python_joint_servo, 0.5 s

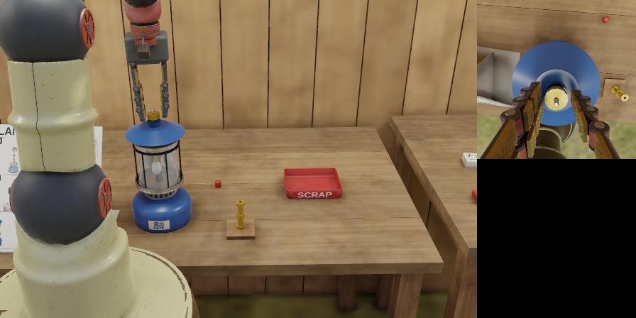R joints 2 11 23 93 0 52 -11, 596 -17 302, 1 0 -100, 15 -99 0, 37. Torso joints 247. Base. Camera -600 -268 825, 88 4 -48, 4 -100 -1
arm.servo_j([0.031, 0.195, 0.405, 1.619, -0.003, 0.911, -0.184])
arm.gripper.move(0.037)
torso.move(0.247)
base.move(0.000, 0.000, 0.000)

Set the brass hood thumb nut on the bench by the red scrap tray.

arm.servo_j([0.029, 0.194, 0.409, 1.615, -0.007, 0.913, 0.921])
